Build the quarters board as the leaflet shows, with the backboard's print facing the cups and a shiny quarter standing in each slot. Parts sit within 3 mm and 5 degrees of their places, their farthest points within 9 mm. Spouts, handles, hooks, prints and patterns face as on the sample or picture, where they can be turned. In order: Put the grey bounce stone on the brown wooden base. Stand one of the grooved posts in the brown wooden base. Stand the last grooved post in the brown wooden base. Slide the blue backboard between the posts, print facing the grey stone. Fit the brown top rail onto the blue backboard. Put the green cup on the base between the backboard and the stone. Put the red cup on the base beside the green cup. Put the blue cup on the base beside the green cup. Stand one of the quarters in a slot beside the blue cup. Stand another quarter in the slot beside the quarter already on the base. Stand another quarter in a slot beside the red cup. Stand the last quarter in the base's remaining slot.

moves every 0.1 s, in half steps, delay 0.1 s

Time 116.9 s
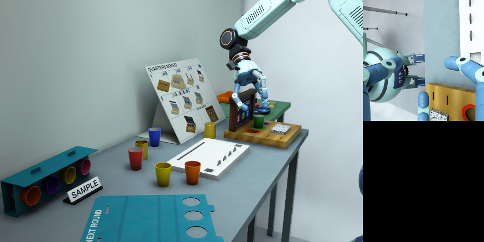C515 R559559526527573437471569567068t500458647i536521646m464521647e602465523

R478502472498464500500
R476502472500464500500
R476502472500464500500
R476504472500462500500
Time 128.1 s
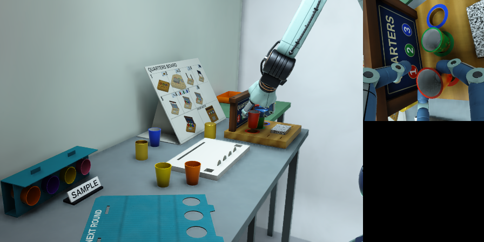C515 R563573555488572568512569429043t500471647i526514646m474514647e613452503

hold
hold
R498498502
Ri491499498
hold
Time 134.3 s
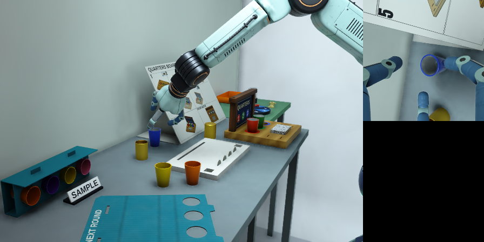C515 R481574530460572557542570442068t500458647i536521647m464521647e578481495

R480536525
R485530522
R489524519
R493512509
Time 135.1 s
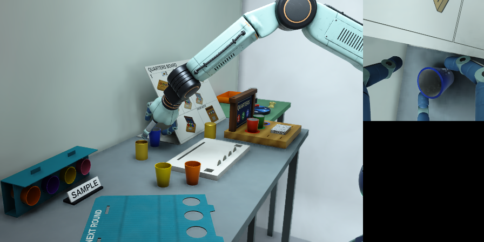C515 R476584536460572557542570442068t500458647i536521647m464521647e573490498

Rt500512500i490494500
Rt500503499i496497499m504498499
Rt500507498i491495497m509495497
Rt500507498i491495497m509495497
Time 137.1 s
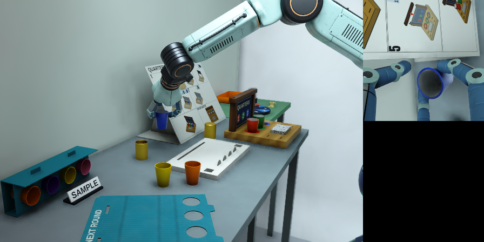C515 R484568536481572567519570431044t500471647i526515648m473515647e575486495

R535478499500540498500
R535480499500540498500i495498498
R535484499500538500500m506498498
R538484500500538500500
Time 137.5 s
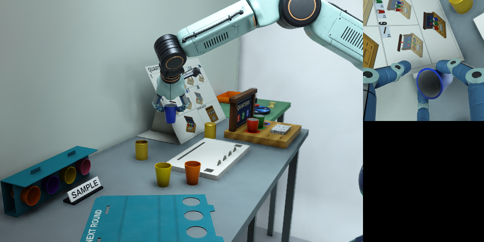C515 R492563536502572569498569428043t500471647i526514647m473515647e573488493

R538486500500538498500
R538488500500538498500m506499498
R540490500500538500500
R540490500500540500500i494499498m507499498
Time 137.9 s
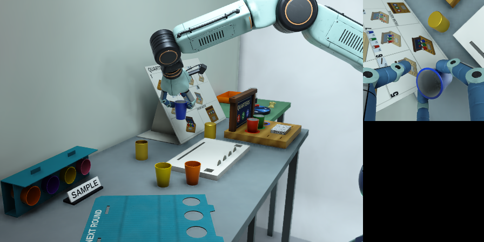C515 R501560535521572566478569431043t500471647i526514647m474514647e572491494

R540492500500540500500i494500498
R540494500500538498500
R540492500500538498500m507500499
R540492500500538500500i493499498
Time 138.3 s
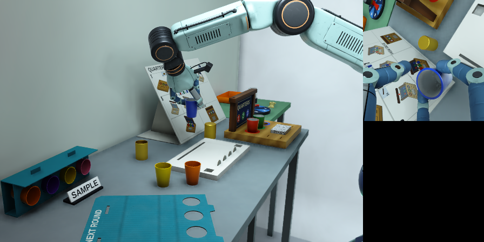C515 R510558535539572557460569440043t500471647i526514647m474514646e571493496

R542492502500538500500i493499498
R542492502500538500500
R540492502500538500500
R540494502500538498500
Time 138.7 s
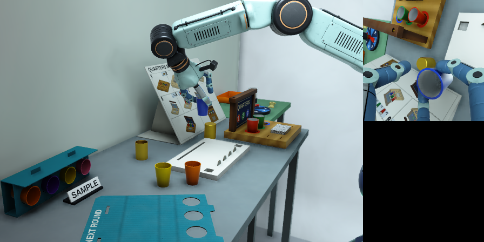C515 R520556535553572544444569454043t500471647i526515646m474515647e571493499

R540494500500538498500i493499498
R542492500500540500500m508498498
R542492502498538500500i492499498
R542492502498538500500m508498497
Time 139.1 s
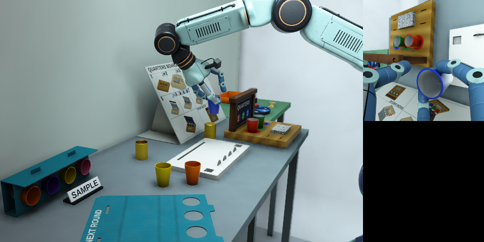C515 R529555534564572527433569472043t500471647i526515646m474515647e573491504

R542494500500538500500
R542492502500538500500
R542492502500538500500
R542492502500538500500m508499498
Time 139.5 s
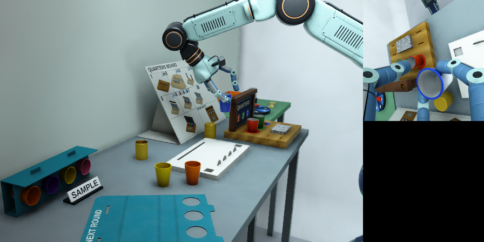C515 R538553534569572508428569492043t500471647i526515646m474514646e577487509

R542492502500538500500
R542492502498538500500
R544492503498538500500i491499499m509499498
R542490504500538500500
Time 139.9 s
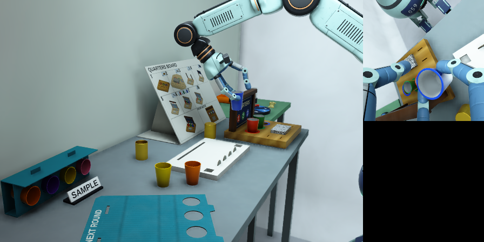C515 R548552534568572487429569512043t500471647i526515646m474514646e582480514

R543490507500538500500
R543490509500538500500
R543490511500538500500i491498497
R541488512500538500500
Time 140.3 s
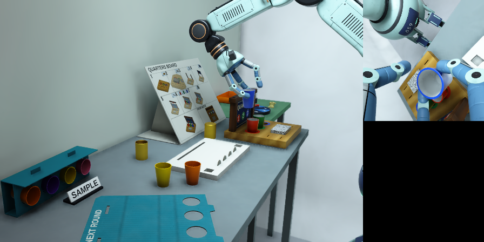C515 R557550534562572469435569532043t500471647i526515648m474515647e590473519

R540488516500538500500
R540488518500538500500i491498497
R539486522498538500500
R537484524500538500500
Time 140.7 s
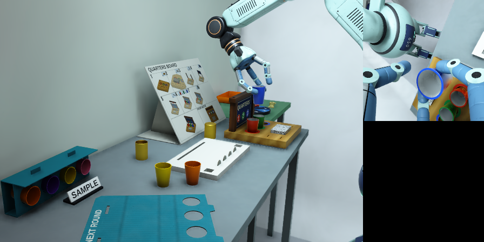C515 R565547537550572452447569549043t500471647i525515647m474515647e599467522

R534484529500538500500m510499497
R530484531500538500500i491499497
R525484534500536500500
R523486536500536500500
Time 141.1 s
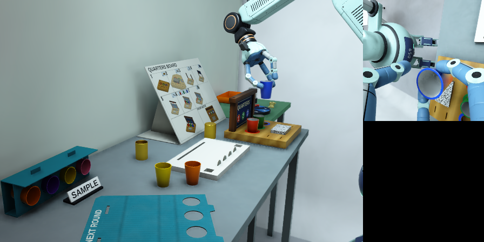C515 R572544543534572440463569562043t500471647i525515647m474515647e607463526

R521484538500538500500m510498497
R516484539500538498500
R512486540500538498500i490498497
R510486540500538500500
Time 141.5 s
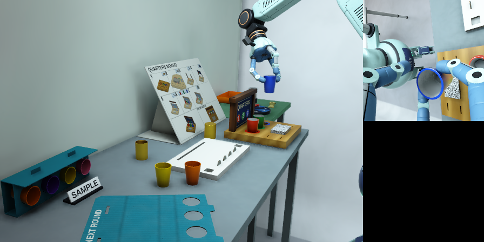C515 R576541551516572433483569570043t500471647i526515647m474515647e613461529

R508486542500538500500
R506486541500536500500m511498497
R504490541500536500500
R504492541500538500500
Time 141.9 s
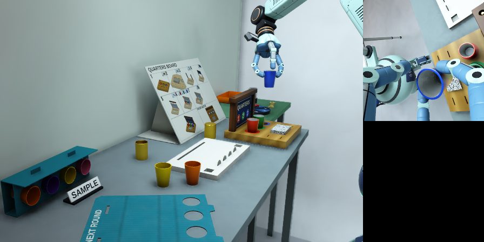C515 R577537560497572431503570572043t500471647i526515647m474515647e618461533

R504498541500538500500
R506502541500538500500
R504508541502538500500
R504512537502536500500
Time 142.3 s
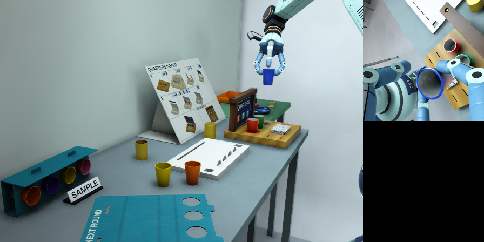C515 R577537570477572434524570568043t500471647i526515647m475514647e622460536

R502510525500524500500
R500504510500510500500
Ri489498496
hold
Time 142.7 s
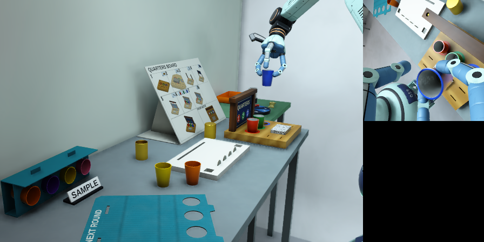C515 R577539574468572438533570564043t500471647i526515647m475514647e625460537

hold
hold
R502514512500516500500
R503526523500532500500i489499497
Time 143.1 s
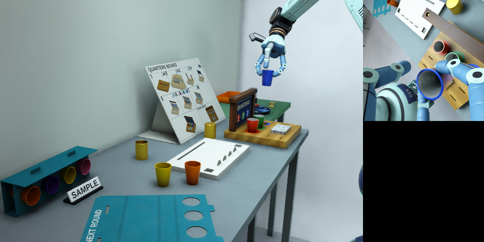C515 R577539574467572439534569564043t500471647i525514646m474514647e625460537

R505534523500538500500m512499496
R503538519500538500500
R502540512500538500500
R502542510502540500500
